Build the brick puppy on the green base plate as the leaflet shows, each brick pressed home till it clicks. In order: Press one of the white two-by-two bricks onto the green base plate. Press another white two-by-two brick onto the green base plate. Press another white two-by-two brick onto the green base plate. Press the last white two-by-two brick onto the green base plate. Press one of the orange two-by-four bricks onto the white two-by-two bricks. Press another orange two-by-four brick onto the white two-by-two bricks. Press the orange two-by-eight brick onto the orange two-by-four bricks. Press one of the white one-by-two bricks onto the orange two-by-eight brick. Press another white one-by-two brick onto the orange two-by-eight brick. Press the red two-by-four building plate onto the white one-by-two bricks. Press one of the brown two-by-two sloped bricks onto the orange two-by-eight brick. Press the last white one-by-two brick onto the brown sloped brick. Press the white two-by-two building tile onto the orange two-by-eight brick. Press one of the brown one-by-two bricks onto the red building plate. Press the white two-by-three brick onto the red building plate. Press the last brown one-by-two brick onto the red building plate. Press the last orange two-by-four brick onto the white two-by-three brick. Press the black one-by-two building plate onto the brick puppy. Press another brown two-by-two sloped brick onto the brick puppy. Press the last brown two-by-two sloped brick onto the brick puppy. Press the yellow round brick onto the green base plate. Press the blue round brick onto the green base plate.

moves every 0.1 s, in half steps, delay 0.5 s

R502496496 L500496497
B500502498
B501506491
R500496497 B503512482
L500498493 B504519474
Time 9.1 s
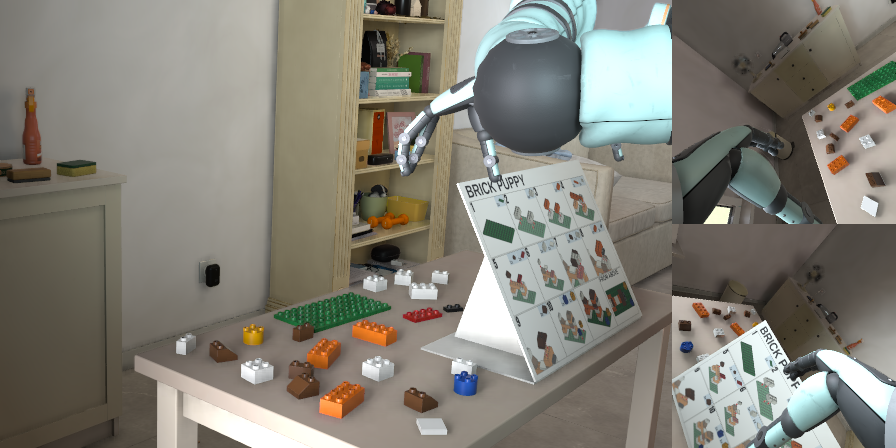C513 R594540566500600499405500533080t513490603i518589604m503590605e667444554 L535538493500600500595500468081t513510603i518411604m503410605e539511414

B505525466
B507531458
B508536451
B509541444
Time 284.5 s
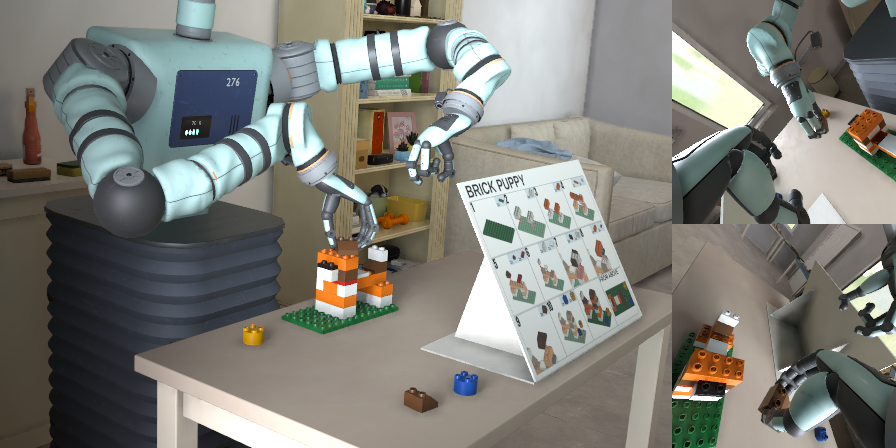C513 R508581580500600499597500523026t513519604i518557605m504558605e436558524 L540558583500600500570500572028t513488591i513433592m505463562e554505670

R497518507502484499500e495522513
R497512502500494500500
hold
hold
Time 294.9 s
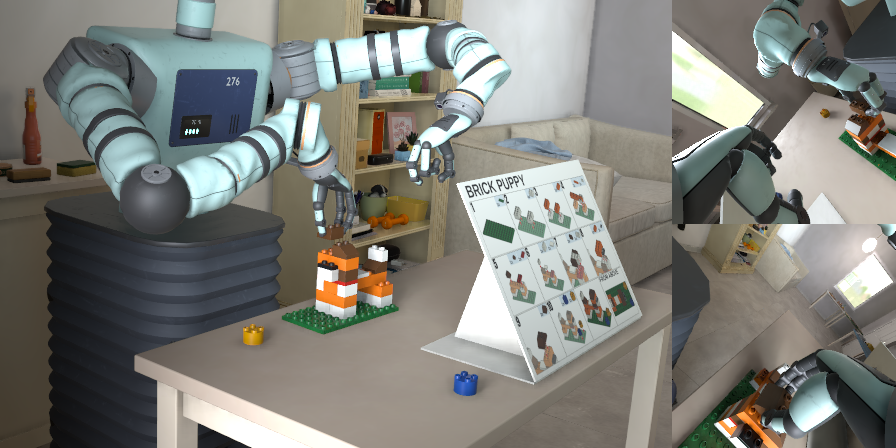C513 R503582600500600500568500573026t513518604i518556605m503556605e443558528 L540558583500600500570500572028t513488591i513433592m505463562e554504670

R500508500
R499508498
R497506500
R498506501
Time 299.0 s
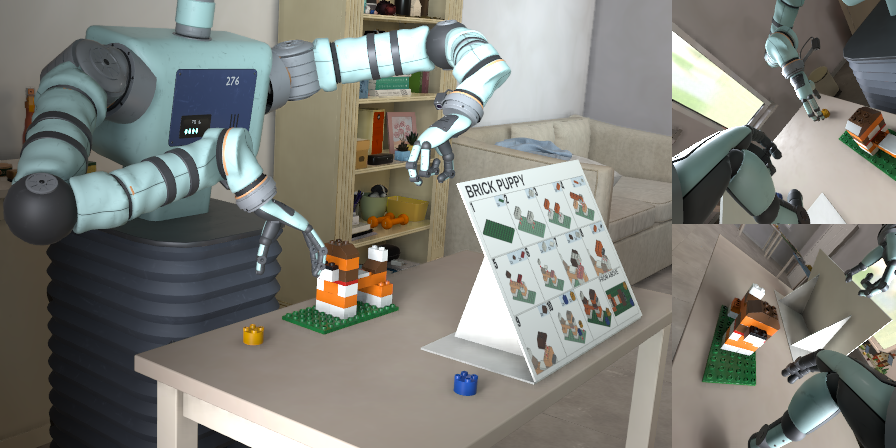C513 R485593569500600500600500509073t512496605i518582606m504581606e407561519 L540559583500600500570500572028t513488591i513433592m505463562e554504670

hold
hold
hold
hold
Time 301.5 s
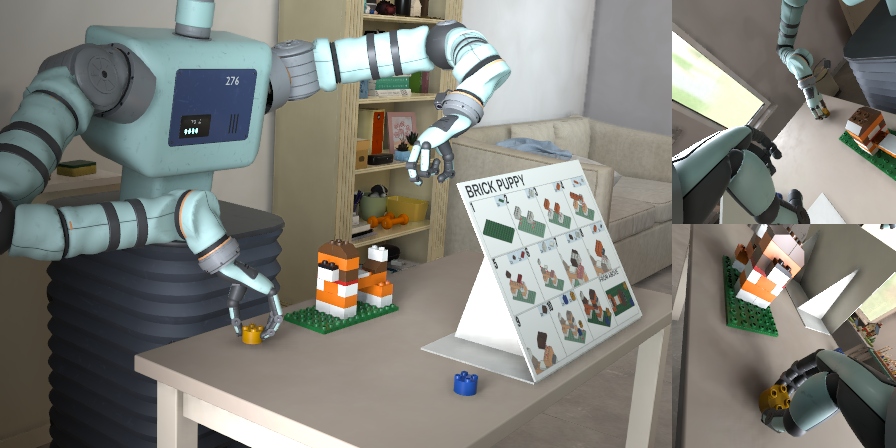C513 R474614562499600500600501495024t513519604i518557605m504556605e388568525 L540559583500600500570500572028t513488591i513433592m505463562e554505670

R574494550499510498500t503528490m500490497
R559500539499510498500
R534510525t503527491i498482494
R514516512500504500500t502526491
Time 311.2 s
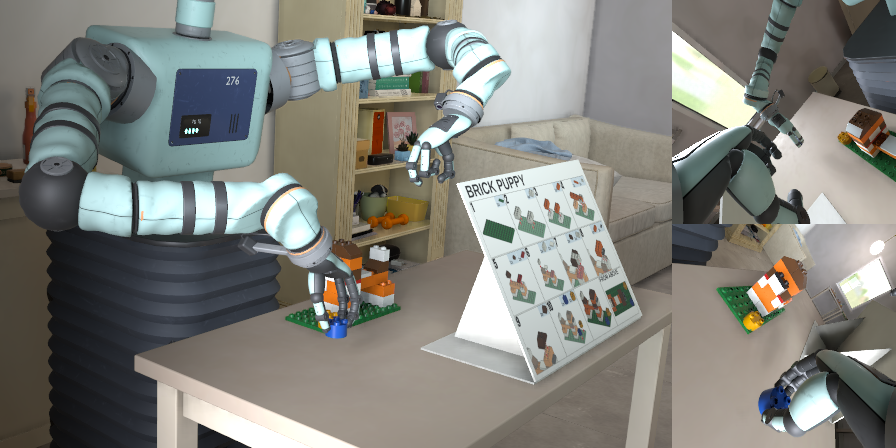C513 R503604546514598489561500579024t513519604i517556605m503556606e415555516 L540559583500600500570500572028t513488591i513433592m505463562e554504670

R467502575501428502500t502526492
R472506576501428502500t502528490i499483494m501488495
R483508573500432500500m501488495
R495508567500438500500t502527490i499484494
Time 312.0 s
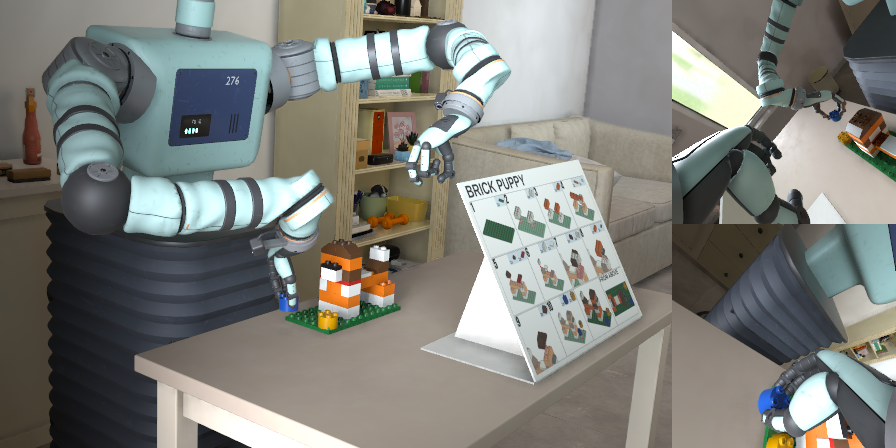C513 R486605578515599507456500590024t513519604i518556605m503556605e427557520 L540559583500600500570500572028t513488591i513433592m505463562e554504670

R501510504t501518495i499490497m501492497
Rt501515497i500492498
R498498501500500500500m500493498
R498496501
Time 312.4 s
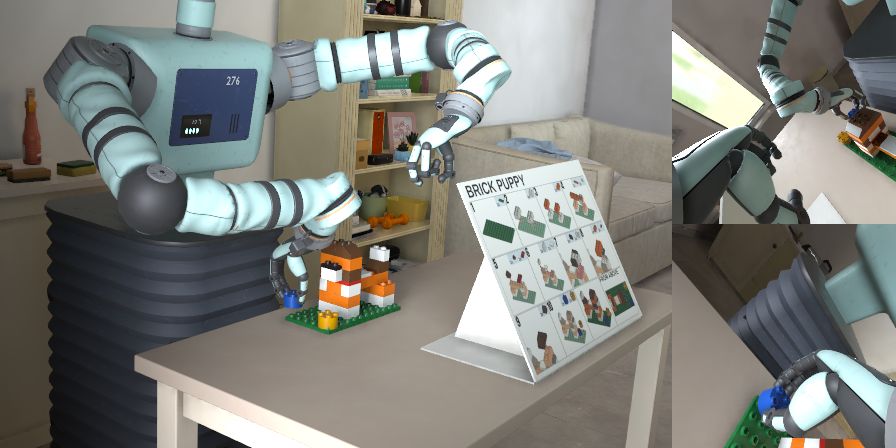C513 R488608589511599512428500570024t513519604i519556605m503556605e443558528 L540559583500600500570500572028t513488591i513433592m505463562e554504670

Rt502517496
hold
hold
Rt501518495i499490497m501492497
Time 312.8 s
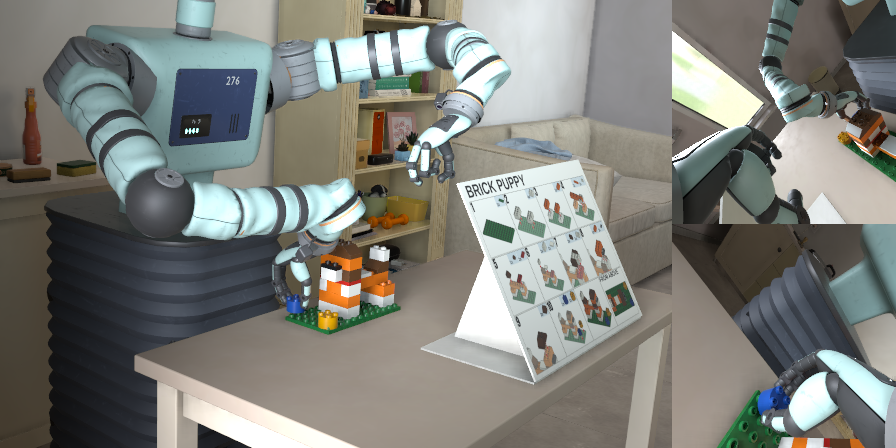C513 R488610590511599513426500568025t513518605i518556605m504556606e444559531 L540559583500600500570500572028t513488591i513433592m505463562e554504670

R500498500t501519495
Rt501520494i499489496m501491496
Rt501521493i499488496
Rt501522493
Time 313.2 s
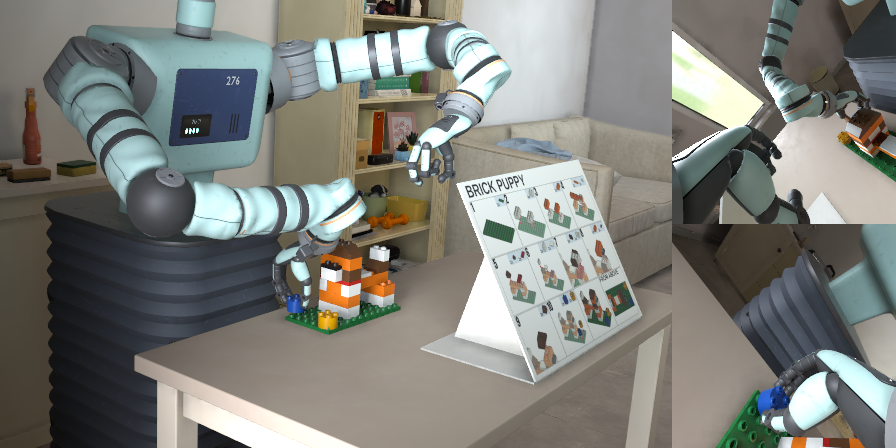C513 R488610591511599513426499567025t513519605i518556605m503556606e445559531 L540559583500600500570500572028t513488591i513433592m505463562e554504670

R497498500
hold
R499498498
R502498496498498501500
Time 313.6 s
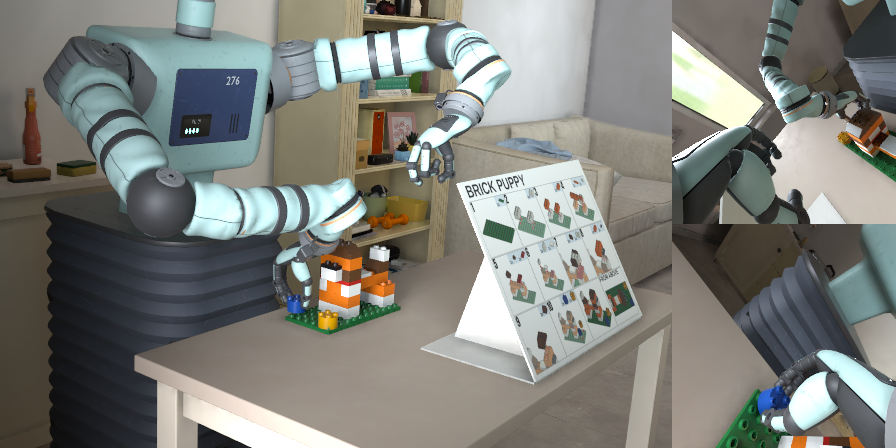C513 R489610590511599513426499567025t513519605i518556605m504556606e445559531 L540559583500600500570500572028t513488591i513433592m505463562e554504670

R504498495
R502500496500498500500
R500500497
hold
hold
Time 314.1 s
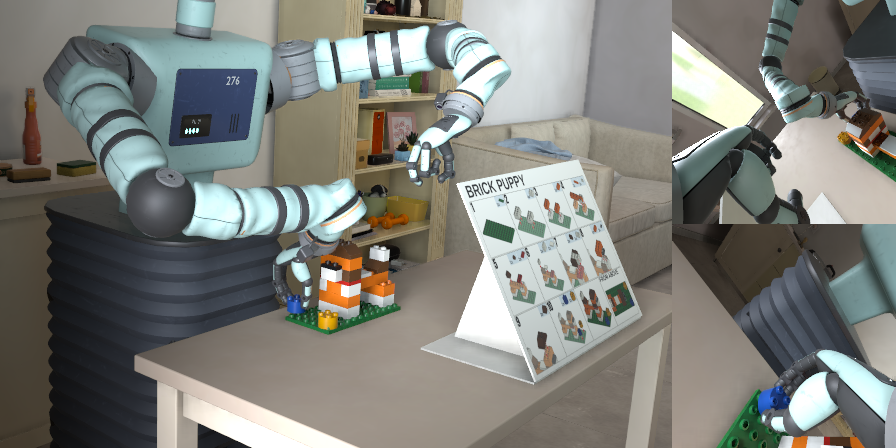C513 R489610590511599513426499567024t513519604i518556605m504556605e445559531 L540559583500600500570500572028t513488591i513433592m505463562e554504670

hold
R499498498497498500500
hold
R498500501
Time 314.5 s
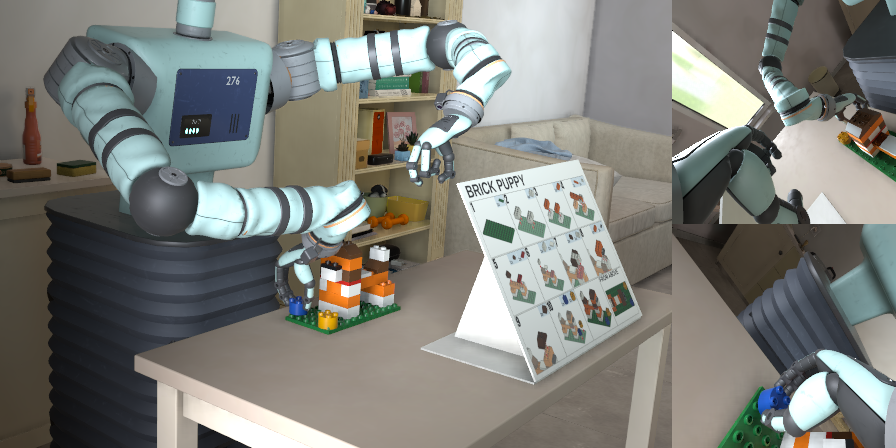C513 R490611589510599513425499566024t513519604i518556605m504556605e446559531 L540559583500600500570500572028t513488591i513433592m505463562e554504670

R498504501
R498508501
R498508501
R497510500t502523493i499487496m500490496
R497512500t503526491i499486495m500489496
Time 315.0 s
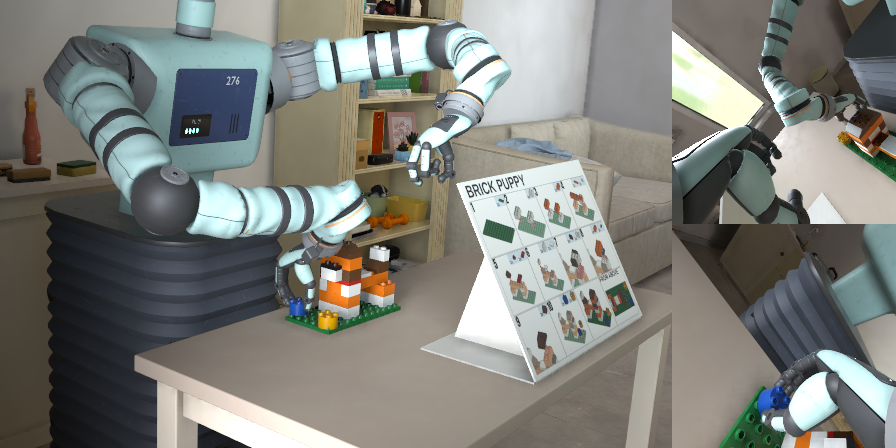C513 R490611589510599511425500566024t513519604i518556605m504556605e446558531 L540559583500600500570500572028t513488591i513433592m505463562e554504670

R498514501t504529490i499484495
R498516501t504530489i500483494m501488496
R498518501t503530489i500482493m501489496
R498522501
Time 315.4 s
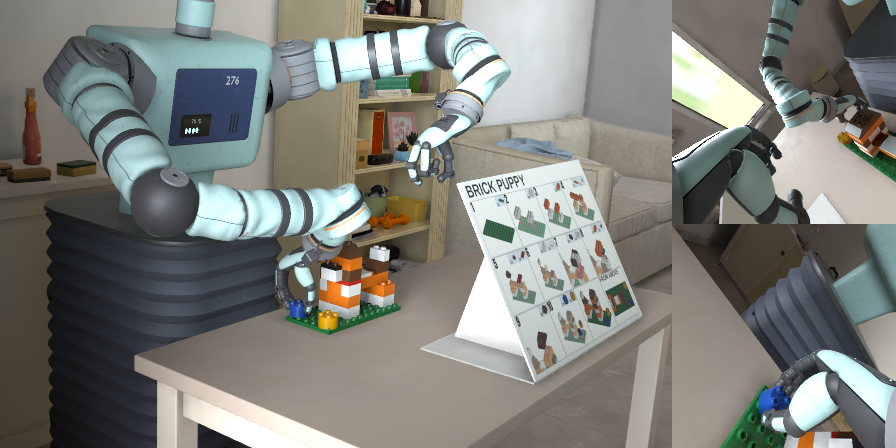C513 R490612589510599511425500566024t512519604i518555605m504556605e446559532 L540559583500600500570500572028t513488591i513433592m505463562e554504670

hold
R500496500
hold
hold
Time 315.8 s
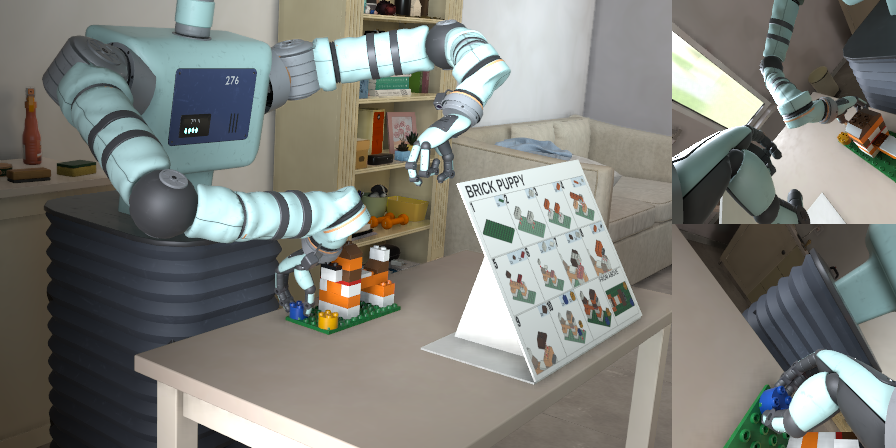C513 R490613589510599512425500566024t512519604i518555605m503555605e446560532 L540559583500600500570500572028t513488591i513433592m505463562e554504670

hold
hold
hold
R497498500t501516496i499491497m500494498
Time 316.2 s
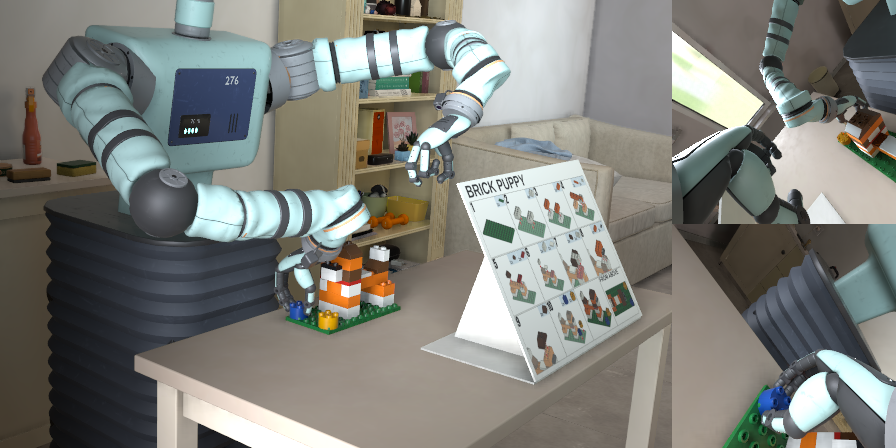C513 R490613589510599511425500566024t513518604i519554604m504555605e446560532 L540559583500600500570500572028t513488591i513433592m505463562e554505670

R497496500t499500500i500499500m500499500
R498496501t500499500i500501500m500501500
R498492501t500499500i500502500m500502500
R497478500t500499500i500502500m500502500
R494460499t500498500i500502500m500503500
R479444491t500493500i500509501m500509500
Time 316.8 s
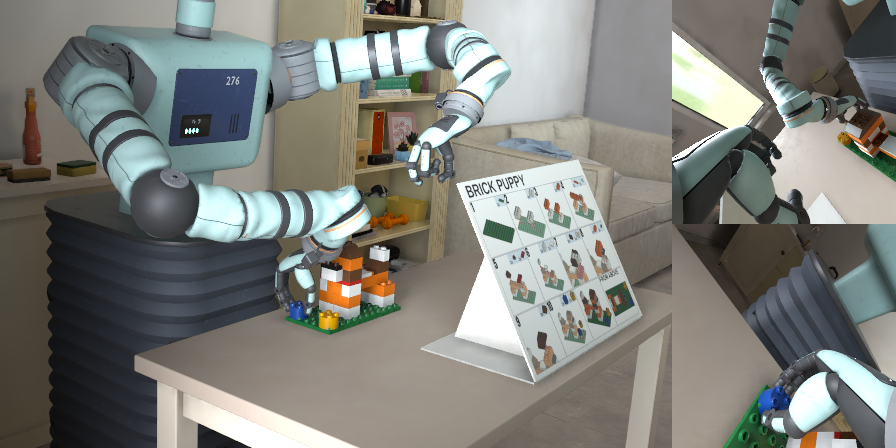C513 R490613589510599511425500566025t512518604i519555605m503556605e446560532 L540559583500600500570500572028t513488591i513433592m505463562e554504670

R459438480t500495500i499508501
R444452473t500497500i499507500
R438472470i499503500
R448486475t500501500
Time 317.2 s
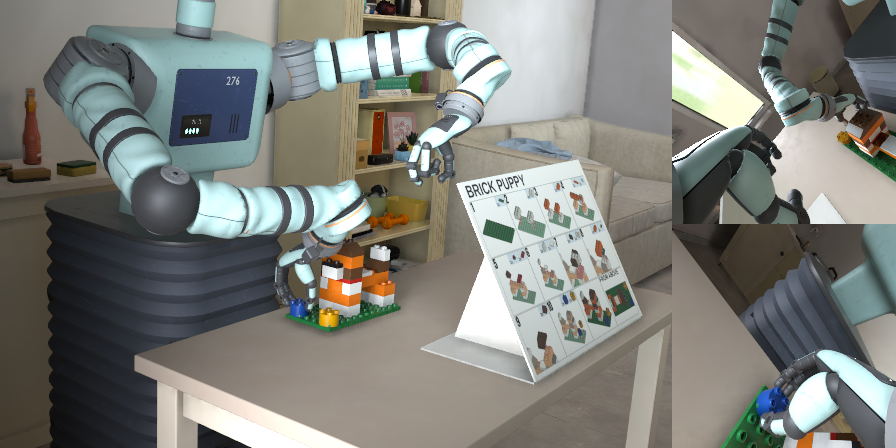C513 R490610589510599511425500566029t512516604i519557605m503558605e446558531 L540559583500600500570500572028t513488591i513433592m505463562e554504670

R464494484
R483496493
R494498499
hold
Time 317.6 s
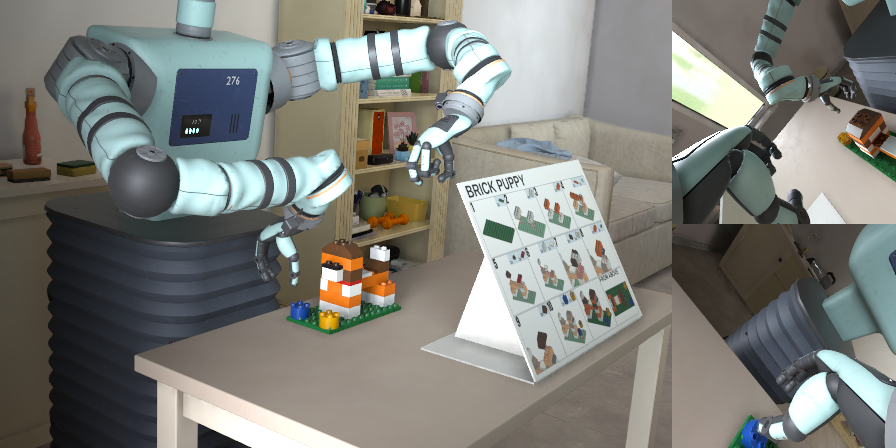C513 R481599584511599511425501566042t512511604i518565605m503566605e441551523 L540559583500600500570500572028t513488591i513433592m505463562e554504670

hold
hold
hold
hold
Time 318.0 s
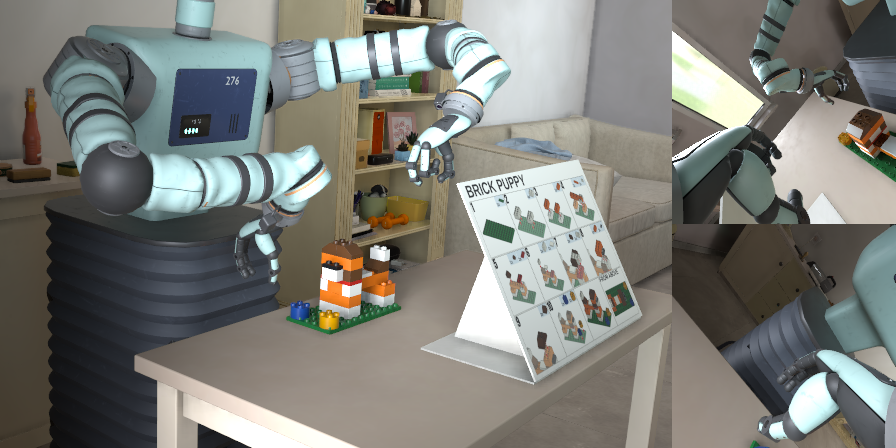C513 R474598581510599511425500566042t512512604i518566605m503567605e433549519 L540559583500600500570500572028t513488591i513433592m505463562e554504670

hold
hold
hold
hold
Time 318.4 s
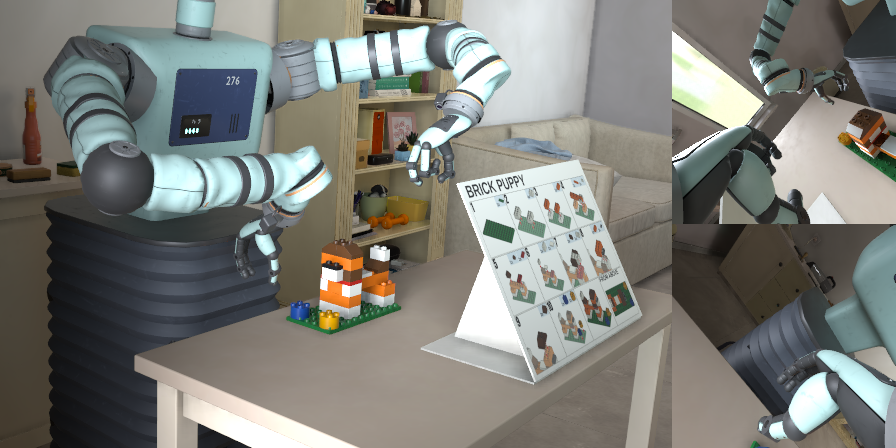C513 R474598581510599511425500566042t512512604i518566606m503567605e433550519 L540559583500600500570500572028t513488591i513433592m505463562e554504670

hold
hold
hold
hold
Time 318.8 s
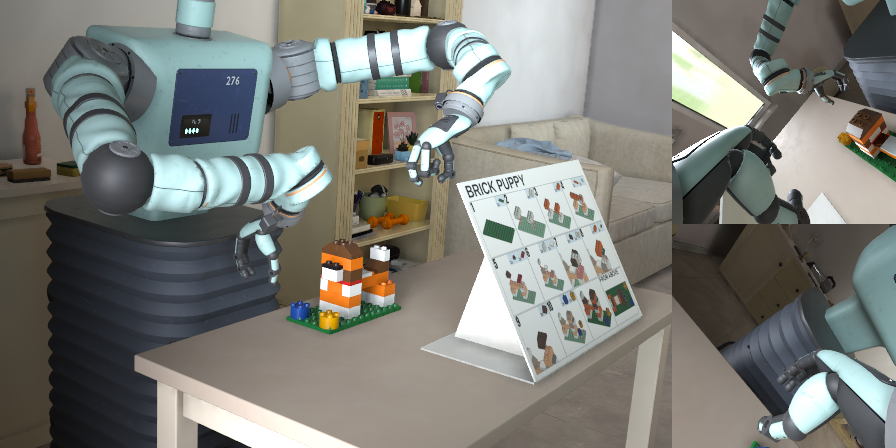C513 R474598581510599511425500566042t512512604i518566606m503567605e433550519 L540559583500600500570500572028t513488591i513433592m505463562e554504670

done
